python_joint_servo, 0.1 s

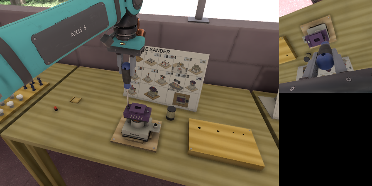R joints 8 -6 85 0 100 -13, 577 -75 1154, 0 0 -100, -8 100 0, 31. Camera 138 -316 1434, 73 32 -60, 41 -91 1
arm.servo_j([0.146, -0.098, 1.486, 0.005, 1.748, -0.227])
arm.gripper.move(0.031)

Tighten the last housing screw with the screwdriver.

arm.servo_j([0.144, -0.100, 1.491, -0.002, 1.744, 0.437])
arm.gripper.move(0.022)
